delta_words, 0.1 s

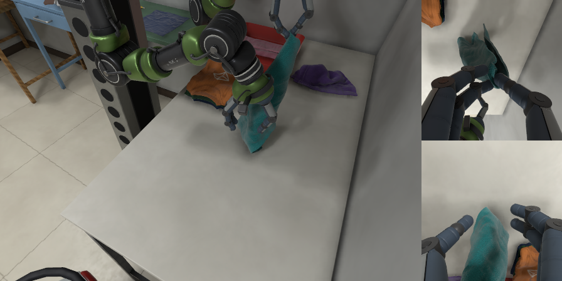R 94 455 444, 1 100 0, -96 0 29, 52, tips 0 -35 145, 12 34 146, -12 34 147. L 196 291 617, 15 98 -9, 93 -17 -33, 3, tips 0 12 145, 12 -13 147, -12 -3 146. Base. Camera 659, 0 76 65, 100 0 0

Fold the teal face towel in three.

R right 3 down 2 near 3 tipaway 0 open 1t500500500i500500500m500500500 L right 3 down 2 near 3 tipaway 0 close 3t500489496i500511496m500508496 B502499501
